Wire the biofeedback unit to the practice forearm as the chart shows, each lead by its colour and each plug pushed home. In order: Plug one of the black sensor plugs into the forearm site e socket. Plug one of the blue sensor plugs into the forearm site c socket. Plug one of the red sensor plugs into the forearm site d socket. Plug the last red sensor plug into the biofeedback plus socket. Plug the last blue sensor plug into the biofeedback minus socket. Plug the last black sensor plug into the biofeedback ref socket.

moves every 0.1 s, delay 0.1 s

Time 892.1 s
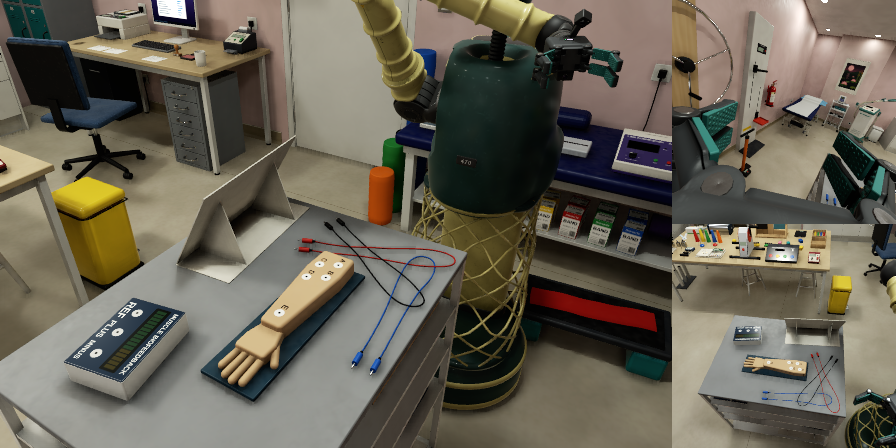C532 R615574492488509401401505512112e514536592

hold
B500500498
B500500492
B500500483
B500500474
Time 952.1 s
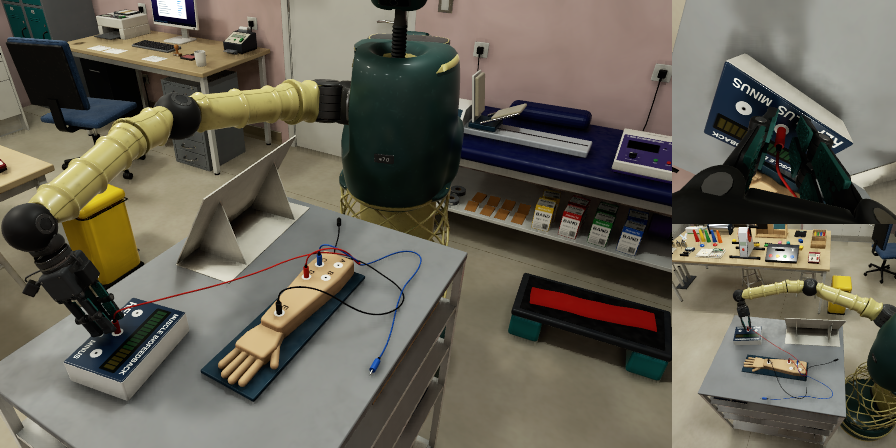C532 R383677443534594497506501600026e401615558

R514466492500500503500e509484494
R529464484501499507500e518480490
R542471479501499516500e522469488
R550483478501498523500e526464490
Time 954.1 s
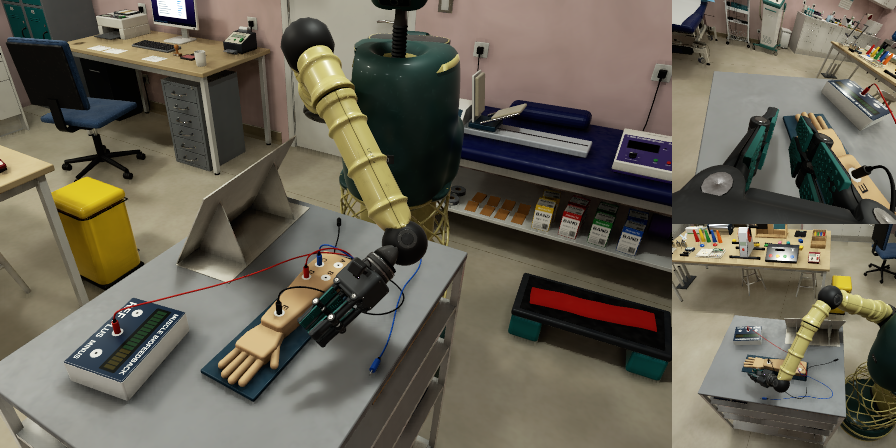C532 R495671428429544445439500579026e489568539

R555519521494475506500e519493505
R551521522495475504500e499500500
R541522518497479502500e495505496
R530522514498485501500e501507495
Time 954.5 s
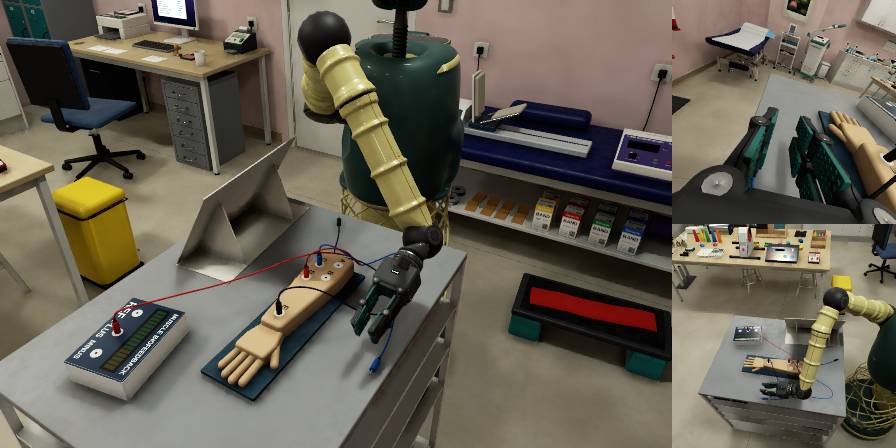C532 R517680437450535421415500553027e494567540

R519518508499492500500
R509514503
R502508500501499500500
R500504500
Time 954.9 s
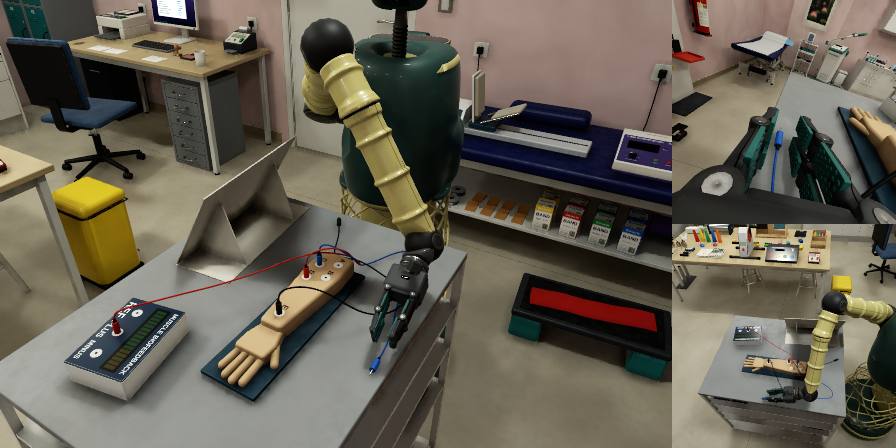C532 R523686439456534417412500547027e496570538

hold
hold
R500500500
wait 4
R499500500
hold
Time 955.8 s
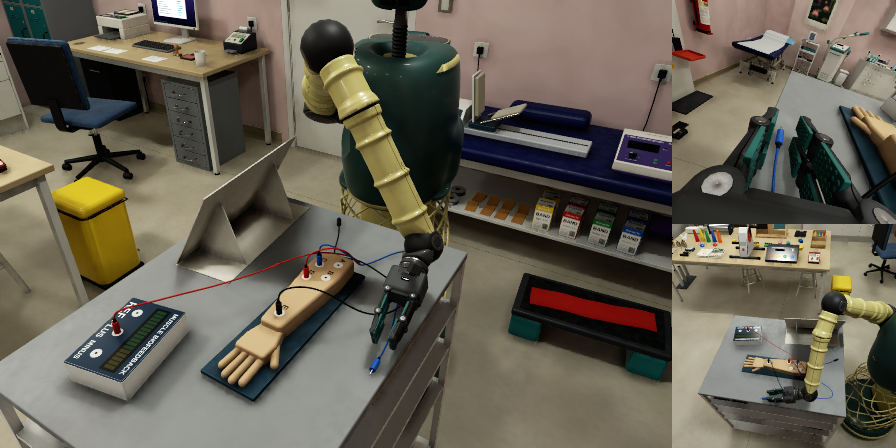C532 R522686439456535417411500546026e495571538

hold
hold
R498504497
R496508493
R495510491
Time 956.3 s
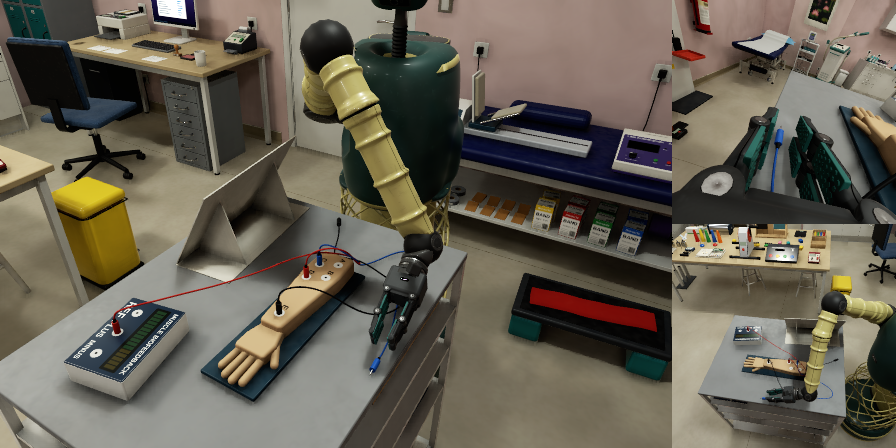C532 R522688438456535417411500546027e495572537

R495509491
R496508492e496510494
R496508494
R496507495
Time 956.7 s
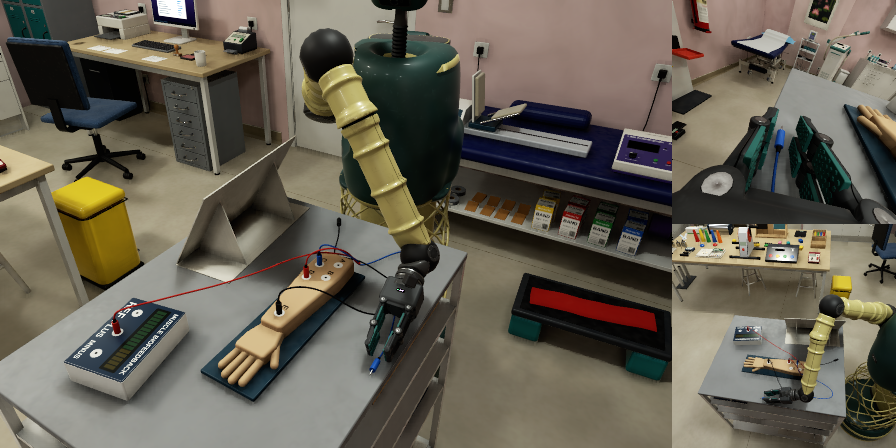C532 R520692434456535417411500547027e494576534

R498505496
R499503498
R499503499
hold
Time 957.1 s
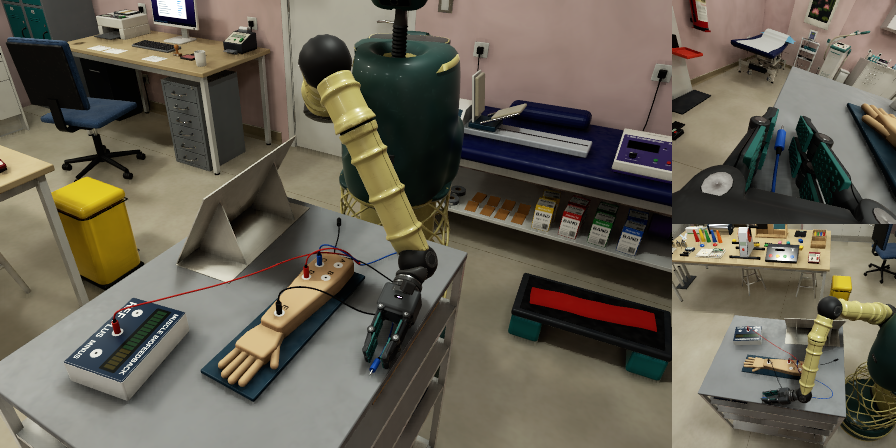C532 R519693433456534417411500546027e494577534

R499503499500500499490
R499503499500500499490
R499503499500500500474
hold
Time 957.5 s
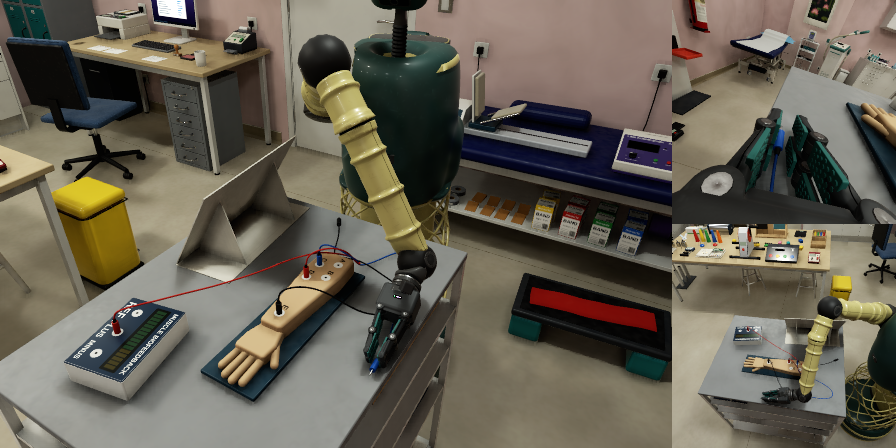C532 R518693433456534417412500547012e494578534

hold
hold
hold
hold
R496492499501500499500
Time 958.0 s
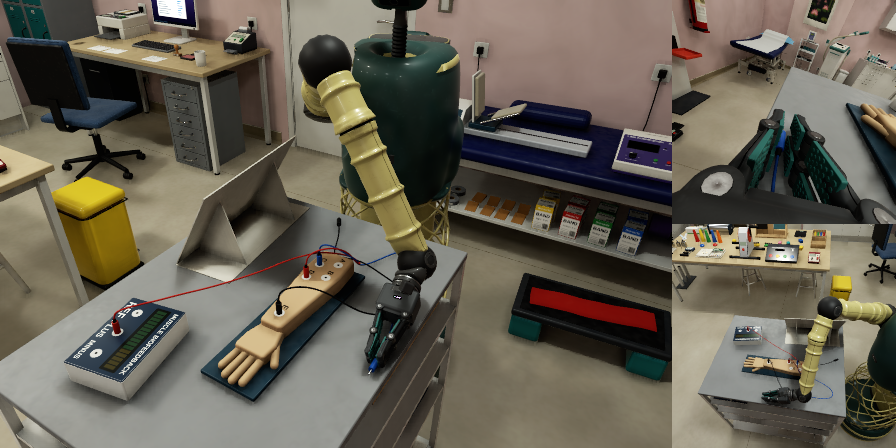C532 R518693433456534417412500547012e494578534

R488481499502502498500e487485509
R472470497506508496500e476479513
R458466495511515493500e468478514
R453469493513519490500e463483513
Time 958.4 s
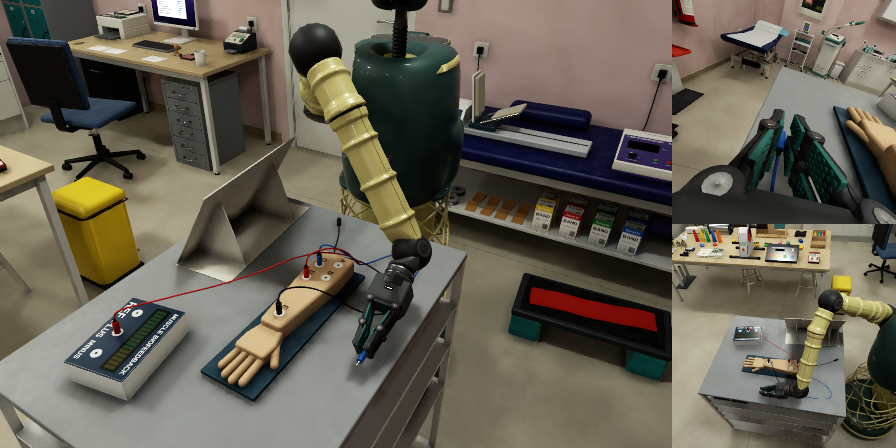C532 R507683431449544426418500557012e485570539

R453474492514520489500e462493509
R451478492513521488500e461501506
R450480492512521486500e460506503
R448482493511521485500e459511502
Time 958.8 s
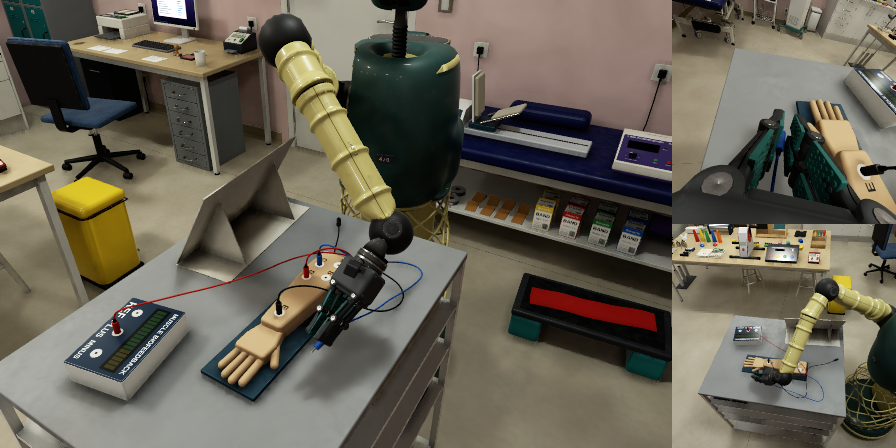C532 R486673428441566454439501579012e468569541

R447483494510521485500e460515502
R446485495508521484500e461518501
R445487495507521484500e464520501
R445488496506521483500e466521502
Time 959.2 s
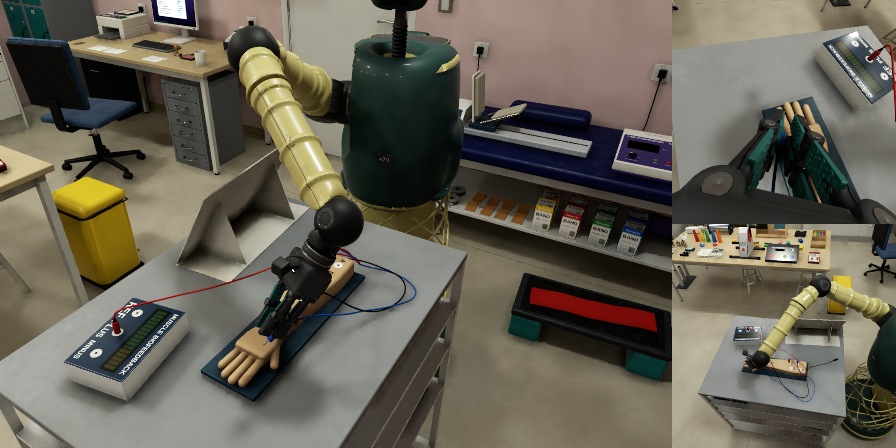C532 R463666426450584482467501595012e451576542

R445490497504520483500e467522502
R445490498502520482500e467522503
R444491499501521482500e469524503
R444493500500521482500e470524504
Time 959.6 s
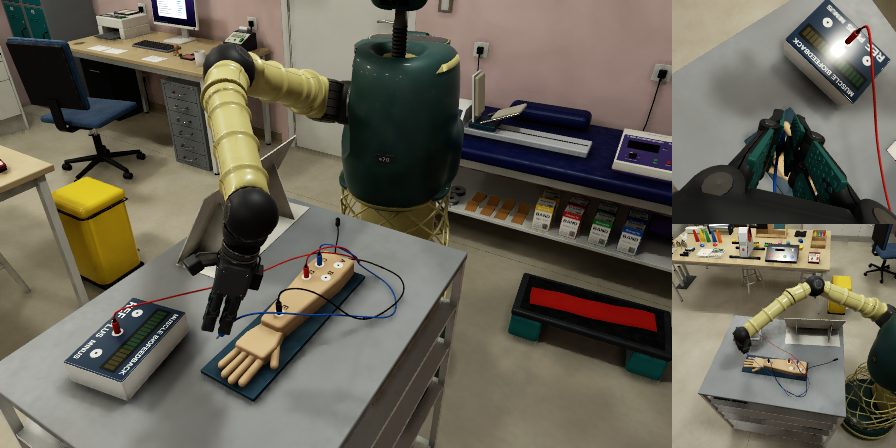C532 R439662425472596499499501600012e437586543

R444495501499521482500e471524505
R445496502497521483500e470524507
R445498503495520483500
R445499503494520483500
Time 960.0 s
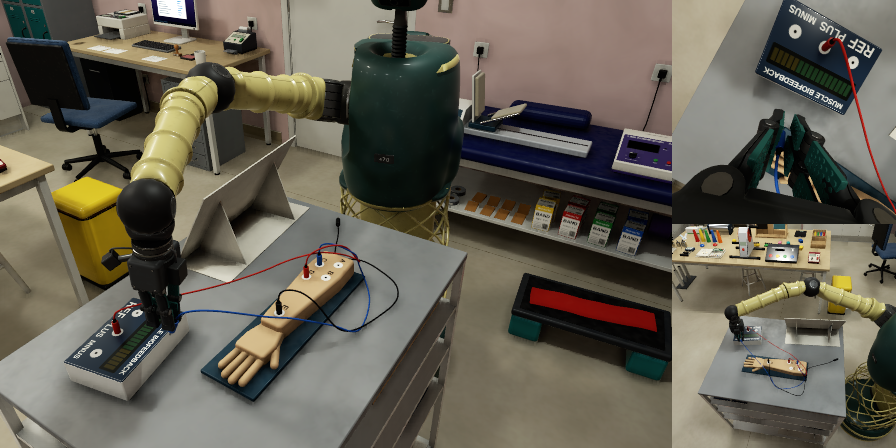C532 R415661426498600500530501595012e424597546

R445501504493521483500
R447505505491521484500
R449507506490520486500
R457510506492516489500
